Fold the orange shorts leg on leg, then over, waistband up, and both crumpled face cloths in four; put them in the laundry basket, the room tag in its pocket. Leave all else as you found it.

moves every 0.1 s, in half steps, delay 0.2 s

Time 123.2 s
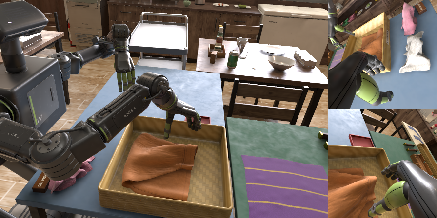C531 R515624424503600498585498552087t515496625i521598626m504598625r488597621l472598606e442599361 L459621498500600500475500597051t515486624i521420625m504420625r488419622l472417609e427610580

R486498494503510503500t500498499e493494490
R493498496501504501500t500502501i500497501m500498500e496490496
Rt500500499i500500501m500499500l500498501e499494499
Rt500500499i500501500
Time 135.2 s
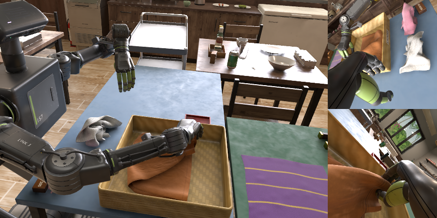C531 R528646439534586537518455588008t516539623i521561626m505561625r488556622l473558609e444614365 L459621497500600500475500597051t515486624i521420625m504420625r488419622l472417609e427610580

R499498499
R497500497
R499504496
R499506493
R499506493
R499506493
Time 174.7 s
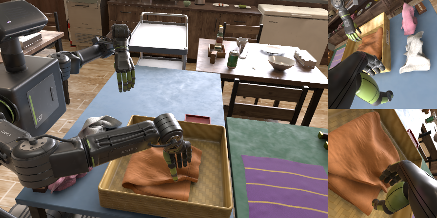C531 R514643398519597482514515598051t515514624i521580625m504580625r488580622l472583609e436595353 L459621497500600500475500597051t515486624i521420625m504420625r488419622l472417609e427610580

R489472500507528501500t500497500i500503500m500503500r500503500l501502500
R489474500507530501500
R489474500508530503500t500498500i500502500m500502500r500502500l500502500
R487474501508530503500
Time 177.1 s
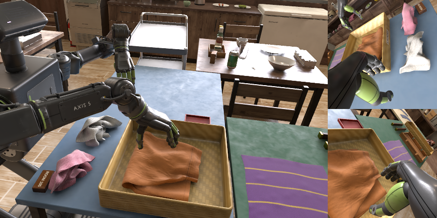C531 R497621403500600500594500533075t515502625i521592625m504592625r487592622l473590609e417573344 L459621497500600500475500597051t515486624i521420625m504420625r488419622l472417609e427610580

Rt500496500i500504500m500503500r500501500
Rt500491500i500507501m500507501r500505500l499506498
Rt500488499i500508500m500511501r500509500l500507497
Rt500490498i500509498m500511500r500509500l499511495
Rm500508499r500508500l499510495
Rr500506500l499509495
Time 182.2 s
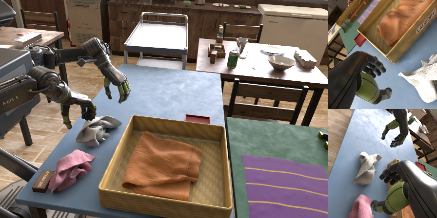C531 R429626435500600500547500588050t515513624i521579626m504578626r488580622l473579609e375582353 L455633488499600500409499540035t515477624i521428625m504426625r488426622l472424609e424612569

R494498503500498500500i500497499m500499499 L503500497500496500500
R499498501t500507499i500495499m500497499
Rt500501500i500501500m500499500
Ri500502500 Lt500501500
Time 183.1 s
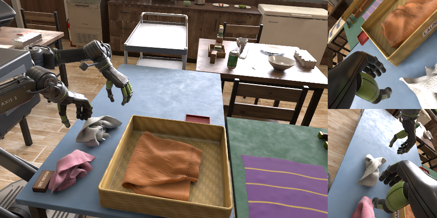C531 R427626436500600500543500590042t515518624i521575625m504575625r488576622l473578609e375583353 L457634486500600500406500535037t515479624i521427625m504428625r488426622l472424609e425612567

R499500501
L499498501
hold
R499498501500502500500 L499498501500502500500
R497496503500504500500 L497498500499504499500
R496496501500512500500 L497498500499510499500
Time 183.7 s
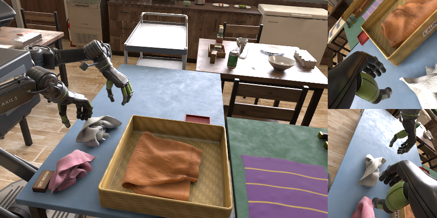C531 R427626436500600500544500590042t515518624i521575625m504575625r488576622l473578609e375583353 L457634486500600500406500535037t515479624i521427625m504428625r488426622l472424609e425612567

R494498503499520499500 L497500500499516496500
R496500504497526497500t500501500i500499500m500499500r500499500l500499500 L499500499499522496500t500501500m500499500
R496500504497532497500 L497500497497528494500
R494502506499534499500e491472508 L497500497497530494500
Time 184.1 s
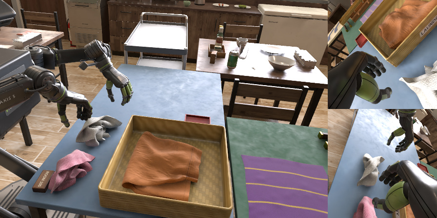C531 R426626437501600499553500585042t515519624i521575625m504575625r488576622l473578609e374581353 L457634486502600499410502543037t515479624i521427625m504428625r488426622l472424609e424613570

R496500507497534497500 L496500499497528494500
R496502507496536499500r500499500 L497500497496528496500
R496502507496536499500 L499502499496530496500
R496502507497536497500t500501500l500499500 L497504497497530494500t500501500i500499500m500499500r500499500l500499500
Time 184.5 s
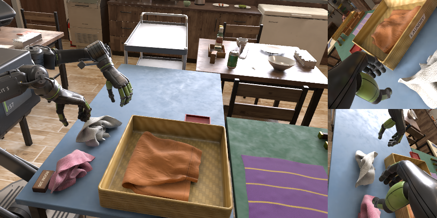C531 R426627438502600497573501569040t515519624i521574625m504574625r488575622l473577609e373574356 L457634485506600497422507562038t515480624i521427625m504427625r488426622l472424609e421615573

R496504507499536499500 L497502497497530494500
R496504507499534499500t500503500i500499500e510466530 L497502497497530494500
R496506507497534497500t500501500m500499500 L499504499497528494500
R496506507497536497500t500503500r500499500 L499504499499528496500
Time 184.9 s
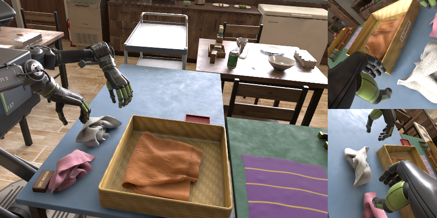C531 R425628439501600495588501547039t515520624i521574625m504574625r488574622l473576609e374568361 L457635484508599493438511577039t515480624i521426625m504426625r488425622l472424609e419618576

R496506507496536499500t500499500 L499504499499530496500
R499506507497536500500m500499500l500499500 L497504497497530494500t500501500i500499500m500499500r500499500l500499500
R499506507499536499500t500499500 L497504497496528496500
R497506508497536497500i500499500 L497504497496528496500
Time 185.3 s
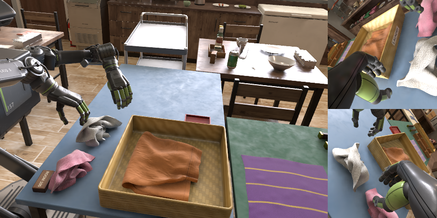C531 R425630440501600491597501523037t515521625i521573625m504573625r488574622l473576609e378561369 L457636484510599489456514589039t515480624i521426625m504426625r488425622l472423609e417620577

R497506508496534499500e521468555 L497504497497524494500
R497508508494534500500t500503499r500499500l500499500e521470558 L497506497497518494500
R499508510493534501500t500501500e524474561 L499504499497510497500
R499510510494534503500t500503500i500499500e526480564 L499506499496504499500
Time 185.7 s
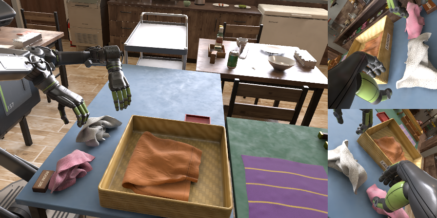C531 R425631442499599489600500497037t515521624i521572625m504573625r488573622l473575609e383555380 L457637483512598485474518595041t514481624i521425625m504425625r488424622l472423609e417622577

R500512511494534503500t500506499i500497500m500498500e526484564 L499506496494504497500
R498514513493534501500t500502500i500499500m500499500 L499508496496504496500
R498514513493534501500t500498500 L497508497497504497500
R499516510494536503500r500499500l500499500 L497510497496504499500
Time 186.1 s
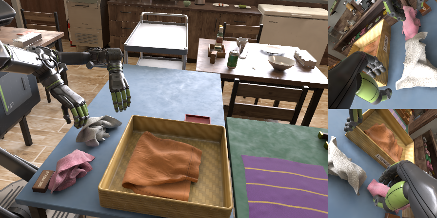C531 R425634444494599485596501471031t515526624i521571625m504572625r488572622l473575609e388551394 L457639483513597481479521595041t514481624i521425625m504425625r488424622l472423609e416624578

R500520508493534504500 L497512497496504499500
R501522507491532503500 L500514497497504497500
R500524506493528501500 L500516497497504497500
R499532504497520500500 L499524496
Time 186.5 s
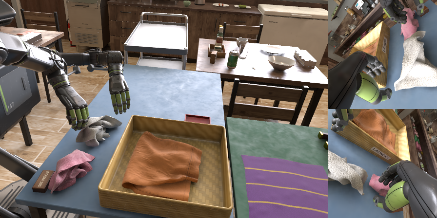C531 R425638447488598482585501448034t515523624i521571625m504571625r488572622l473574609e394552406 L457642482514597478482524595041t514481624i521425625m504425625r488424622l472423609e415626579

R499542501500510500500 L496538496
R501548501e534538506 L496546496
R501548501e541550496 L499550496e489516506
R500540500e535548493 L500542497
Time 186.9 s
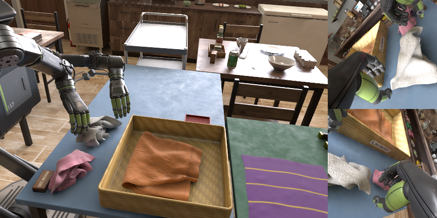C531 R425646448485597481578500437034t515522624i521571625m504571625r488572622l473574609e400558411 L457649482514596477484525595041t514481624i521425625m504425625r488424622l472423609e413630579

R499528499e526536495 L499528499
R499514499e514522494 L497514500
hold
hold
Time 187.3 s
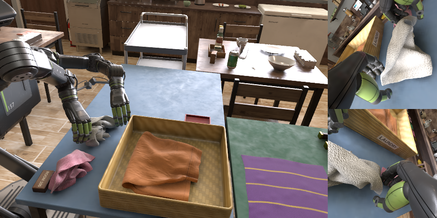C531 R425654448485597481578500437034t515522624i521571625m504571625r488572622l473574609e406565410 L457657482514596477484525595041t514481624i521425625m504425625r488424622l472423609e412632580

hold
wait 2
R497498497 L499496496
hold
L499498496
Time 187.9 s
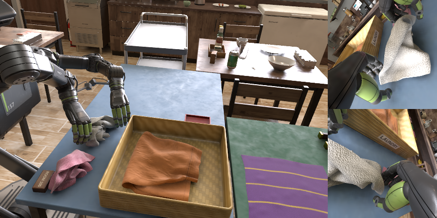C531 R425654448485597481578500438034t515522624i521571625m504571625r488572622l473574609e406566409 L457657481514596477484526595041t514481624i521425625m504425625r488424622l472423609e412632580

hold
hold
R500500500r500497500l500497500 L496498499t501500500r500503500l500502500
Rt500504500i500498500m500499500r500495500l500495500 L493498499t501495500i500502500m500501500r500505500l500505500
R500500500i500496500m500496500r500496500l500496500 L493498499i500504500m500505500
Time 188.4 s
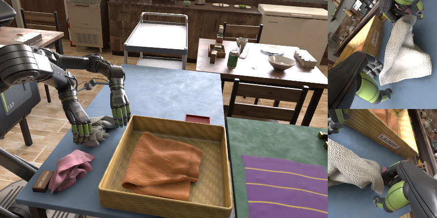C531 R425654448485597481578500438034t515522624i521571625m504571625r488571622l473574609e406566409 L457657481514596477484525595041t514481624i521425625m504425625r488424622l472423609e412632580

Rt500501500i501500500m499500500r500497500l500497500 L493498499t500496500i500504500
Rt500506499i500497500m500498500r500497500l500497500 Li500501500m500501500
Rt500501500i500498500m500498500r500501500l500501500 Lt500491498i500504499m500502499
R499498499t500504500m500498500r500498500l500498500 Lt500498500i500501500m500501500r500503500l500503500
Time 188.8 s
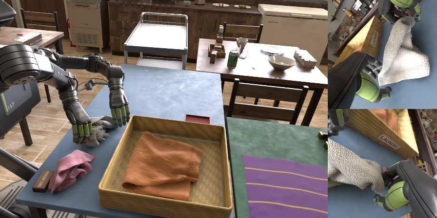C531 R426655448485597481578500438029t515525624i521569625m504570625r488567622l473569609e406566410 L456657481514596477484525595033t515477624i521429625m504429625r488429622l472427609e411632580

Rt500501501i500497500m500496500r500499500l500499500 Lt500494499i500503500m500503500
R500498500t500504500m500499500r500496500l500496500 Lt500503501i500498501m500500501r500504500l500504500
Rt500510497i500494498m500497499r500496500l500496500 Lt500495499i500503499m500502499r500503500
Rt501516495i500491498m500495499r500496500l500496500 Lt500502501i500502500m500502500r499500500l501500500
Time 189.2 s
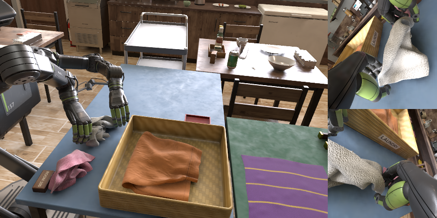C531 R426655448485597481578500438022t516529624i521566625m504566625r488565622l472567609e406566410 L456657481514596477484525595026t515471623i521431625m504431625r488432622l472430609e411632580

Rl500497500 Lt500497500r500502500l501502500
Lt500501501i500502501m500503501r500501500l500501500
Rt500505499i500496499m500498499r500498500l500498500 Lt500499500i500499500m500501500r500503500l500503500
Rt500504499r500497500l500498500 Lt500493498i500504499m500503499r500503500l500503500
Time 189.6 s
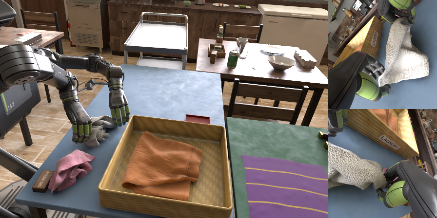C531 R426655448485597481578500438003t516542621i521558624m504562624r488560622l472562609e406566410 L456657481514596477484525595023t515471624i521433625m504432625r488434622l473432609e411632580

Rm500498500l500498500 Lt500499500i500501500m500501500r500504500l500504500
Rt500505498i499495499m500498500l500498500 Lt500495499i500504500m500502500l500503500
Rt500506498m500497500r500499500 Lt500502501m500503500r500500499l500499500
Ri500494498r500499500 Lt500498500i500501500m500501500r500501500l500501500
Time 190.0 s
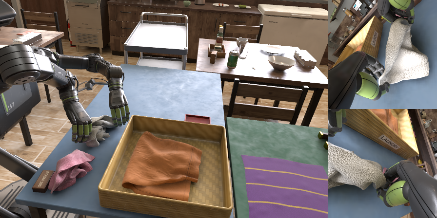C531 R426655448485597481578500438002t516543621i521558624m504560624r488558622l472560609e406566410 L456657481514596477484525595017t515468624i521435625m504435625r488438622l472436609e411632580

Ri500495498r500498500l500499500 Lt501492498i500504499m500503499r500502500l500502500
Rt500503500i500496499l500498500 Lt500499500i500501500m500501500r500503500l500504500
Rt500504499 Lt500496499i500503500m500502500r500503500
Rt500507498i500494498m500497499 Lt499505502i500498501m500499501
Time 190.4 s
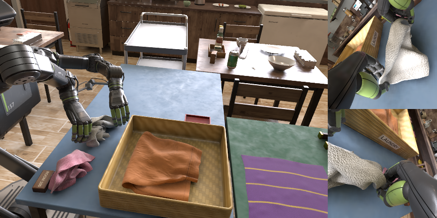C531 R426655448485597481578500438001t516542621i521558624m504560624r488556622l472558609e406566410 L456657481514596477484525595009t516463623i521439625m504438625r488440621l472438609e411632580

Rt501508497i500493498m500496499r500499500 Lt500497499i500502499m500501499
Rl500499500 Lt501490497i500505498m500503499r500501500l500501500
Rt501508497i499492498 Lt501485495i500508498m500505499
Rt500509497r500499500 Lm500504499l500501500
Rl500499500 Lr500501500l500501500
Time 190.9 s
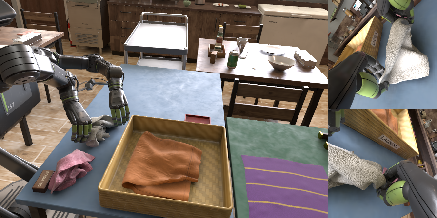C531 R426655448485597481578500438001t516543622i521558625m504559625r488555622l472557609e406566410 L456657481514596477484525595003t516458622i521442624m504440624r488442622l472440609e411632580

Rt501510496i500492497m501496498r500499500 Lt501492497i499506498m500502499r500502500l500502500
Rm501496499r500499500
Lm500503499
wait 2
Rm500496498l500499500 L496498499t501491497
hold
Ll500501500
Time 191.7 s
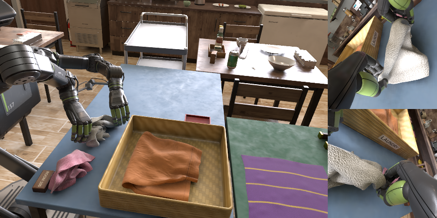C531 R426655448485597481578500438000t516542622i521557625m504558625r488553622l472555609e406566410 L456657481514596477484525595000t516457622i521442624m504442624r488445622l472443609e411632580

L499498499i500507498r500501500
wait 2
R499492499 L499490499m500503499
R499482499501498499500 L497482500500498500500
R499466499503494497500 L496466501501496501500
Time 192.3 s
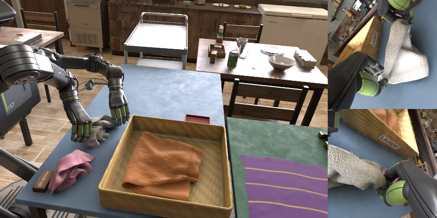C531 R426655448485597481578500438000t516542622i521557625m504558625r488553622l472555609e406566410 L456657481514596477484525595000t516457622i521442625m504442624r488445622l472443609e411632580

R499454501503492497500 L494452503503492500500t501491496
R501442501504490499500 L493440504504490501500
R503436503506490497500 L494434508504490501500
R506434503504490496500 L497430508504490501500
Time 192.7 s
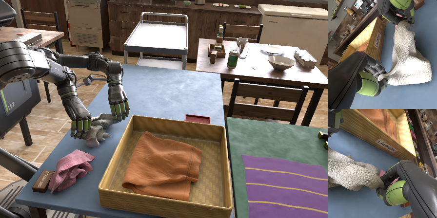C531 R426647449487598482581500441000t516542622i521557625m504558625r488553622l472555609e402561405 L455650482515597478480524595000t516457622i521442625m504443624r488445622l472443609e413628580

R506436503504488496500 L499432510506488503500
R507436504506486494500 L499434510503484503500
R508436506504486493500e470476479 L498434513500478503500
R510436504503484492500e470476481 L498434516500476503500
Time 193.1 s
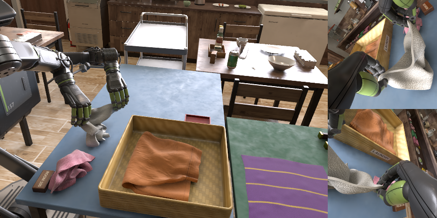C531 R428634450491598485586500448000t517542622i521557625m504558625r488553622l472555609e396557400 L455636484514597483471521594000t516457622i521442625m504443624r488446622l472443609e415621580

R510436504503484492500e473482479 L500434517500476503500
R513438504504484493500e476488479 L501436518500476503500
R516440504504486493500 L503436520499474504500
R518438504504486493500 L503434523499474501500e500458503
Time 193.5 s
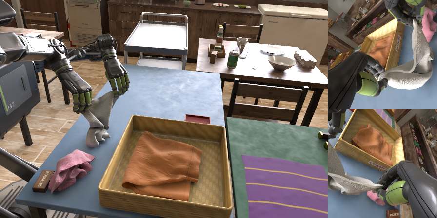C531 R431620451498599487591496458000t517542622i521557625m504558625r488553622l472555609e390552395 L455622488515598485455520587000t516457622i521442625m504443624r488446622l472443609e416614580

R520438506503484492500 L501434524499476501500
R520440506503484492500 L501436527500476503500
R521442507504484493500 L503438528500476503500
R524440507506484492500 L504438530500476503500
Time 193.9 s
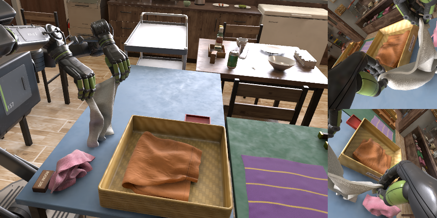C531 R436607453505599490595492469000t517543622i521557625m504558625r488553622l472555609e387551392 L456609493516598487439520577000t515457622i521442625m504443624r488446622l472443609e416606580

R525442506504484490500 L505438531500476503500
R525442506503484492500 L505438534500476503500
R527446507504486493500e493498499 L505440534500476503500
R527450507504486493500 L505444531500478503500
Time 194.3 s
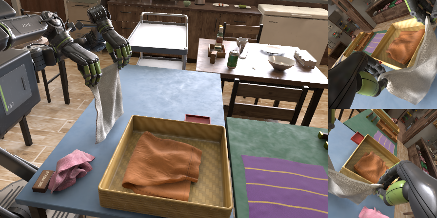C531 R442595455512599494597487480000t517543622i521557625m504558625r488553622l472555609e386551390 L457596501515598489426519565000t515457622i521442625m504443624r488446622l472443609e416599580

R524456504503488494500 L504454527500480503500
R516468502503492494500 L503466520500486500500
R508482500501496496500 L501480513500492500500
R503490500 L499490504
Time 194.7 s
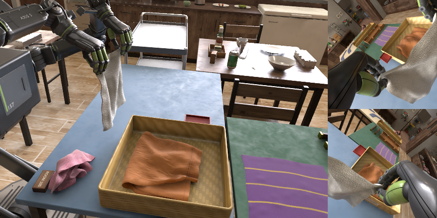C531 R448585457516599498598484489000t517543622i521557625m504558625r488553622l472555609e386551390 L459585508514599491416517552000t515457622i521442625m504443624r488446622l472443609e415593578

hold
hold
hold
hold
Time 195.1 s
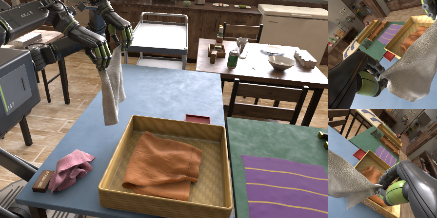C531 R449584457517598498598483490000t517543622i521557625m504558625r488553622l472555609e386551390 L459584509515599491415517550000t515457622i521442625m504443624r488446622l472443609e415593578

hold
R494498497500498500500
hold
hold
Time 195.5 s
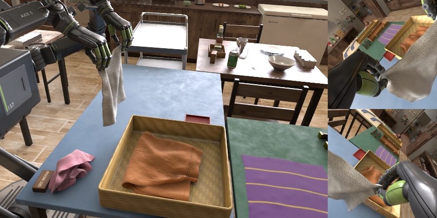C531 R449584457517598498598483490000t517543622i521557625m504558625r488553622l472555609e386551390 L459584509515599491415517550000t515457622i521442625m504443624r488446622l472443609e415593578

hold
hold
hold
hold
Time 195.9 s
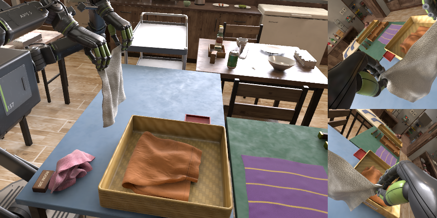C531 R449584457517599498598483491000t517543622i521557625m504558625r488553622l472555609e386551390 L459584509515599491415517550000t515457622i521442625m504443624r488446622l472443609e415593578

hold
hold
hold
hold
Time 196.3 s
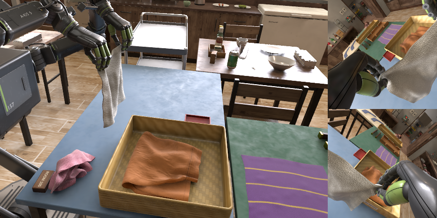C531 R449584457517599498598483491000t517543622i521557625m504558625r488553622l472555609e386551390 L459584509515599491415517550000t515457622i521442625m504443624r488446622l472443609e415593578

hold
hold
hold
hold
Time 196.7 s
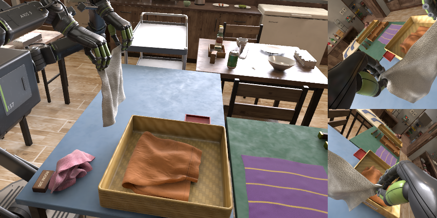C531 R449584457517599498598483491000t517543622i521557625m504558625r488553622l472555609e386551390 L459584509515599491415517550000t515457622i521442625m504443624r488446622l472443609e415593578

B500502500
B501511501
B502523501
L500498508 B502536502
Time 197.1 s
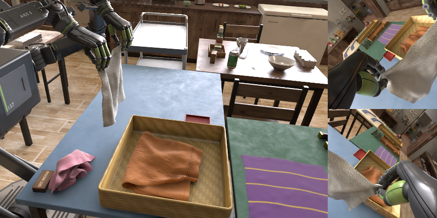C531 R449584457517599498598483491000t517543622i521557625m504558625r488553622l472555609e386551391 L459584509515599491415517550000t515457622i521442625m504443624r488446622l472443609e416593580

B503546503
B503553504
B503556504
B503556503
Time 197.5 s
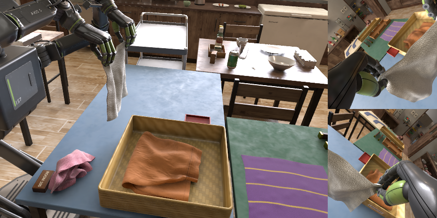C531 R452584474517598498598483491000t517543622i521557625m504558625r488553622l472555609e391551410 L462583526515599491415517550000t515457622i521442625m504443624r488446622l472443609e419593599

B504553503
R497498497 B503546503
B502538503
B502527502
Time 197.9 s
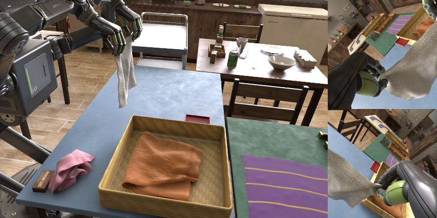C531 R457584499517599498598483492000t517543622i521557625m504558625r488553622l472555609e396551432 L467584551515598491414517549000t515457622i521442625m504443624r488446622l472443609e422593621

B501513501
hold
hold
hold
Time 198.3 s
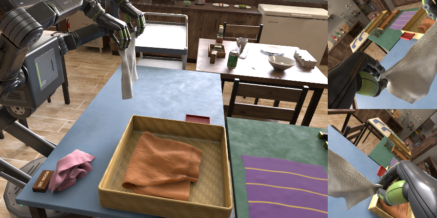C531 R459584509517599498598483493000t517543622i521557625m504558625r488553622l472555609e398551439 L469584561515599491414517548000t515457622i521442625m504443624r488446622l472443609e424592628

hold
hold
hold
hold
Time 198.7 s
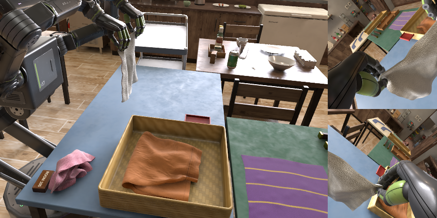C531 R459584508517599499598483493000t517543622i521557625m504558625r488553622l472555609e398551440 L468583560515599491414517548000t515457622i521442625m504443624r488446622l472443609e423593629

hold
R497498497
hold
R501498499 L500498500
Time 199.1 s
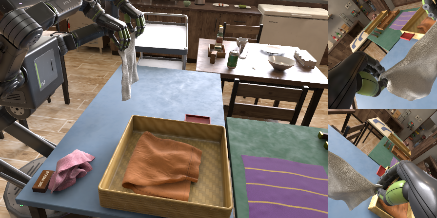C531 R459584508517599499598483493000t517543622i521557625m504558625r488553622l472555609e398551440 L468583560515599491414517548000t515457622i521442625m504443624r488446622l472443609e423593629

R509498497 L507498499
R520498495500498497500 L520498497499498499500
R534500492500496494500 L533498496499498496500
R548500489500496494500 L544500496497498494500
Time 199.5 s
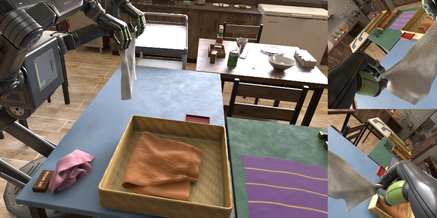C531 R461584508517598498598482493000t517543622i521557625m504558625r488553622l472555609e399552440 L470583560515598491414517548000t515457622i521442625m504443624r488446622l472443609e424593628

R558500488500496494500 L554502495497496494500
R562502489501496493500 L557504495499496493500
R562504489500496492500e518516504 L558502493499496493500
R559506489500496492500e517514506 L557502495496496493500
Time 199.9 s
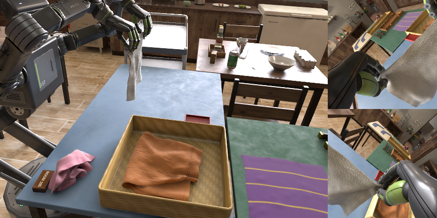C531 R472584506521598499598479496000t517543622i521557625m504558625r488553622l472555609e403556440 L480584560518598490414521546000t515457622i521442625m504443624r488446622l472443609e426595626

R557504489500496492500 L554504495496496493500
R555506491501496493500 L551508495497496491500
R554508489500496492500 L551508495497496491500
R554510489500496492500 L551508495497496491500
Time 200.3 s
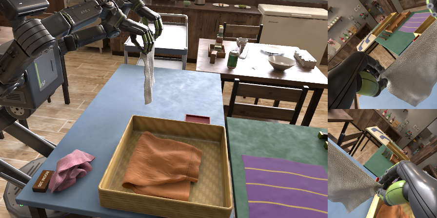C531 R486586505526596500596474499000t517543622i521557625m504558625r488553622l472555609e407559442 L493585559523597488414526543000t515457622i521442625m504443624r488446622l472443609e429596622

R551512492500494492500 L550510493499496493500
R551512492500494492500e518518507 L548510495497496494500
R548514492500496492500 L547512493496496493500
R547518493501498490500 L545518495496496490500
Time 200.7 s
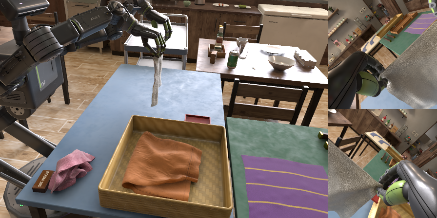C531 R498589503531595501595469503000t517543622i521557625m504558625r488553622l472555609e412564443 L505588558528595487414531540000t515456622i521442625m504443624r488446622l472443609e432598619

R545526495501498490500 L544526493496498490500
R541532493501500490500 L541532493496500490500
R535536493501500490500 L537536495497500491500e501524499
R527532496500500492500e511520503 L527532496499500493500e500518503
